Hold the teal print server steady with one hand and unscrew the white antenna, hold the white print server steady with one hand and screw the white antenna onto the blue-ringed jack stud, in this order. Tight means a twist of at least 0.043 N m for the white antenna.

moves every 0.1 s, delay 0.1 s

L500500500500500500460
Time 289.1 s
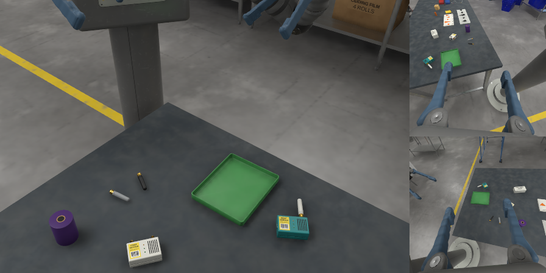C540 R457574425575557468462498407124e346590431 L538604470433556451449515585124e579634553

L500501497501499500460
L501503492502498499460
L502507481505495499461
L503511469508492498500
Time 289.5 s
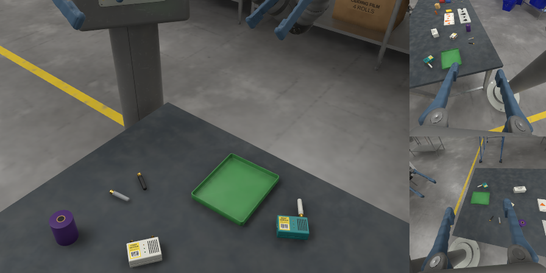C540 R457574425575557468462498407124e346590431 L538604469434557451448514585085e579633553

L505515455511489497500e517482474
L506519443513486496500e520477463
L508522434514483495500e520475454
L508523430515480495500e516475447
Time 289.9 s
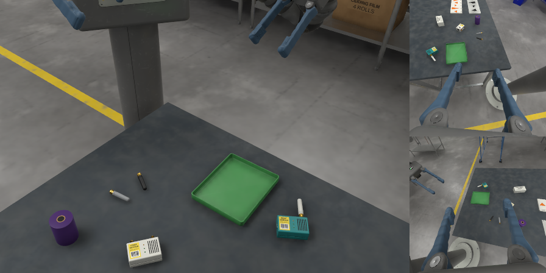C540 R457574425575557468462498407124e346590431 L539609454442565451439505579080e585628545

L509524428515479495500e510478442
L509524427514478495500e503482437
L509524427513478494500e496486435
L508523427512478494500e489488434
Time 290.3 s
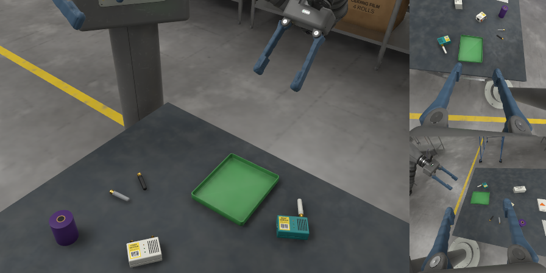C540 R457574425575557468462498407124e346590431 L542618430457577453423496563080e589620527

L507523428511477494500e488482436
L507523428511477494500e490472441
L507524428510477493500e491464444
L508524428509477493500e487462444
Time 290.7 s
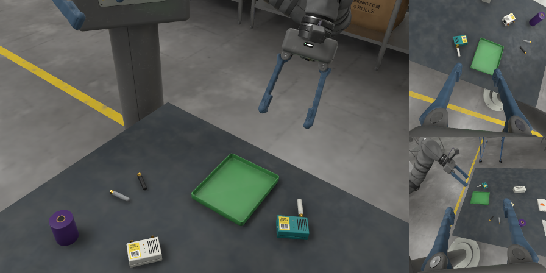C540 R457574425575557468462498407124e346590431 L544625407474586456409493541080e586614505

L508526432507478493500e483465448
L507528438505480494500e480470453
L505532448503485495500e480478462
L503536457502489496500e478491470
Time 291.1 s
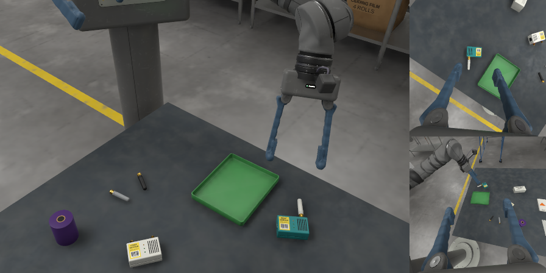C540 R457574425575557468462498407124e346590431 L547634385490591461402497518080e581602487

L501538467
L499537476500496499500
L498531485
L498522490
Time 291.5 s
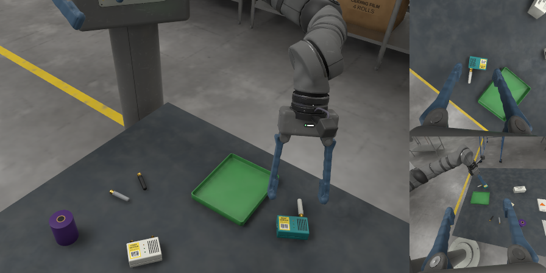C540 R457574425575557468462498407124e346590431 L548647374496592462401500510080e574600478

L499513494e497503498
hold
hold
hold
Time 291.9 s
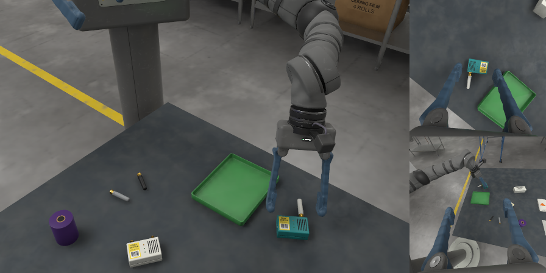C540 R457574425575557468462498407124e346590431 L547651372496592462400500510080e572602477

hold
L500504499
L500508497
L499515494
L499519492
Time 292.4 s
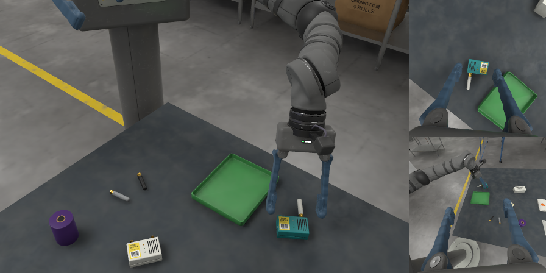C540 R457574425575557468462498407124e346590431 L547653371496592461400500510080e571602477

L499521491
L500519492
L499514494
L500509496
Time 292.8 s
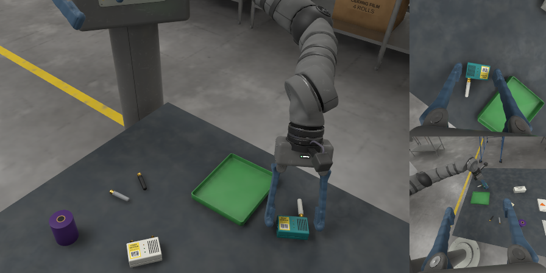C540 R457574425575557468462498407124e346590431 L547659368496592462400499510080e568605475

L500505498
hold
hold
L500500500500500500465
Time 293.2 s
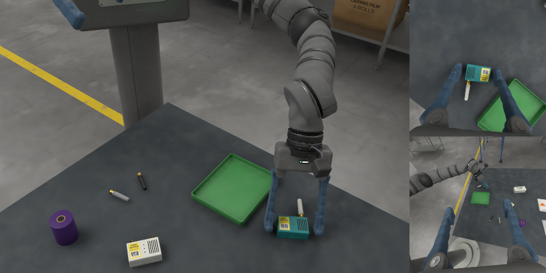C540 R457574425576557468462498407124e346590431 L547661368496592461400500510080e567606474

hold
hold
hold
hold
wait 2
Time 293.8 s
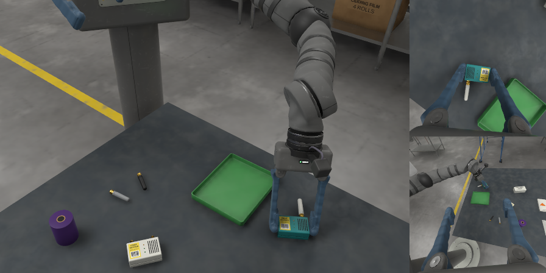C540 R457574425575557468462498407124e346590431 L547661368496592461400500510058e567606474

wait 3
R504501499503503499460 L500495500
R508503498507506499460 L500490500
R517505495514512497460 L500480500
R524507493520518496500 L500471500500499501500
R534510490528525494460 L499464502501496503500
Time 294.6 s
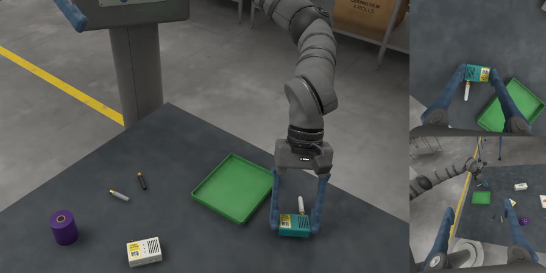C540 R459575425574558468457505410119e349590429 L547658368496592461400500510058e568605474

R541513489533531493460 L499462504502493507500
R546514487536535492460 L498465507503489513500
R548515487537538491460 L498471510505485518500
R549515487537540491475e558488485 L496477513506480523500
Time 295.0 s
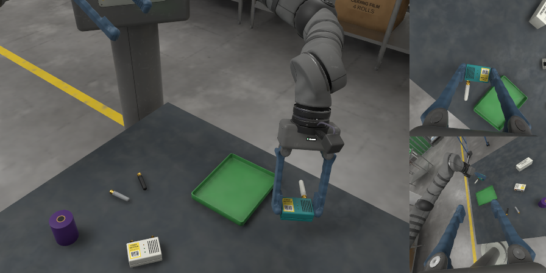C540 R472579421568565467433537435055e365589422 L546646369493592462400493503058e570599474

R549515487536541491500e549477489 L496482514508477526500
R549515487534542491500e542467491 L496485515510476527500
R548515486533543491500e541466494 L496485515512476527500
R548515486532544490500e543468497 L496486515514476526500
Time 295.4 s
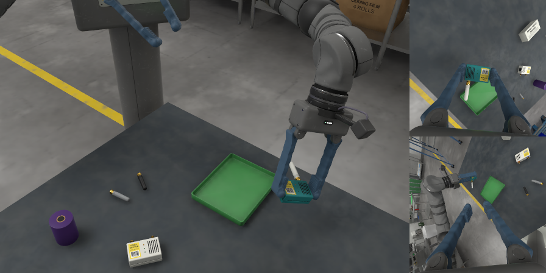C540 R488584416559573466421561492030e383583417 L545639373476591466408467477058e572599476

R548514486531545490500e545471499 L496486515515477526500
R549514487529546490500e547473502 L496486515516477525500
R549514486528547490500e550475505 L496485516517478525500
R549515486526547490500e553482508 L496485516519478525500
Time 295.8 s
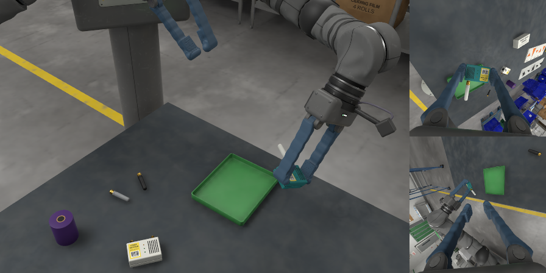C540 R504589412550580466439560552030e398572417 L544635378457586471432449448058e573600478

R548515486525547490500 L496485516521479524500
R546516486522545490500 L496485515522480524500
R543518486520542491500 L496484515523481522500
R538523486515534493500 L497486514522484520500
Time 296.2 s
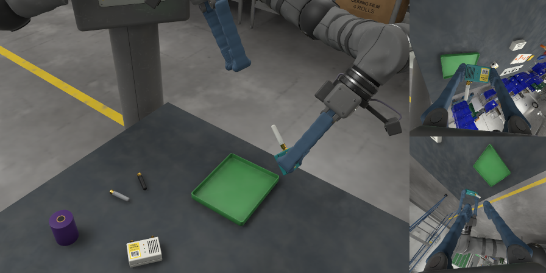C540 R520594407540585466484543589030e417568420 L543630383441577477463449422058e573601478

R532526486511526495500 L497488512519487517500
R524528487506516497500 L498491508514490513500
R517525489503509498500e514512506 L498494506510493508500e498504499
R510521492e506508502 L499496503
